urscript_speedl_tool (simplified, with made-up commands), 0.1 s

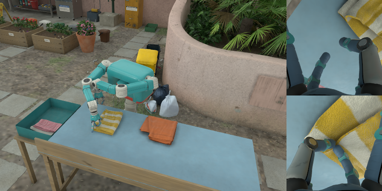R -333 1266 1455, 12 99 -3, 95 -13 -27, 0, tips 0 -7 120, 89 0 115, 0 6 119, -88 0 115. L -348 1201 1701, 8 100 -1, 96 -8 -26, 27, tips 0 20 123, 93 0 111, 0 -20 123, -90 0 114. Base. Camera 2095, 3 54 84, 100 -5 0

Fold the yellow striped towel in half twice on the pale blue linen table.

right: speedl(in_tool([-0.002, 0.015, -0.031, 0.00, 0.00, 0.00]), a=5)
right: rq_move(255)
right: set_thumb([0.000, -0.038, 0.014])
right: set_index([0.017, 0.000, -0.014])
right: set_middle([0.000, 0.041, 0.018])
right: set_ring([-0.017, 0.000, -0.014])
left: speedl(in_tool([0.002, 0.009, 0.003, 0.00, 0.00, 0.00]), a=5)
left: rq_move(201)
left: set_thumb([0.000, 0.000, 0.000])
left: set_index([0.000, 0.000, 0.000])
left: set_middle([0.000, 0.000, 0.000])
left: set_ring([0.000, 0.000, 0.000])
set_base([0.000, 0.000, 0.00])
